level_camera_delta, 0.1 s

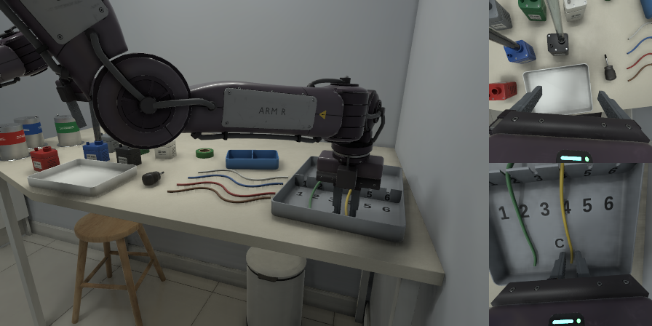R 198 282 528, 5 100 9, 90 0 -43, 18. L -390 151 764, 12 97 20, 85 0 -52, 110. Camera 1123, 0 32 95, 100 0 0

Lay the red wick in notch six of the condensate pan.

R500488500501501499504 L500500500
